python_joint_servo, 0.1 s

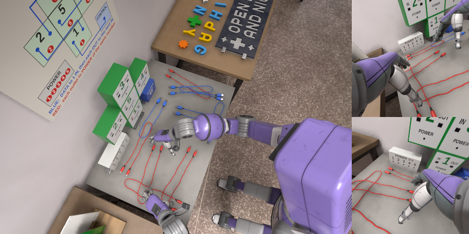R joints 53 22 -28 101 30 -81 44, 541 -82 105, -11 35 -93, 99 -5 -14, 96, tips 15 -12 123, 21 106 124, 4 106 125, -13 107 122. L joints 36 33 -24 122 29 -74 37, 466 116 107, 0 -27 -96, -99 12 -3, 96, tips 15 12 123, 21 -106 124, 4 -106 125, -13 -107 122. Torso joints 442. Base. Camera 395 92 1094, 14 -33 -93, -93 -37 -1
right.servo_j([0.919, 0.377, -0.490, 1.769, 0.522, -1.406, 0.769])
right.gripper.move(0.096)
right.move_thumb(0.015, -0.012, 0.123)
right.move_index(0.021, 0.106, 0.124)
right.move_middle(0.004, 0.106, 0.125)
right.move_ring(-0.013, 0.107, 0.122)
left.servo_j([0.636, 0.580, -0.415, 2.133, 0.514, -1.289, 0.641])
left.gripper.move(0.096)
left.move_thumb(0.015, 0.012, 0.123)
left.move_index(0.021, -0.106, 0.124)
left.move_middle(0.004, -0.106, 0.125)
left.move_ring(-0.013, -0.107, 0.122)
torso.move(0.442)
base.move(0.000, 0.000, 0.000)

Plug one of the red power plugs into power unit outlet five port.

right.servo_j([0.918, 0.378, -0.489, 1.769, 0.524, -1.404, 0.768])
left.servo_j([0.638, 0.579, -0.417, 2.132, 0.512, -1.291, 0.641])
base.move(0.018, -0.030, 0.078)
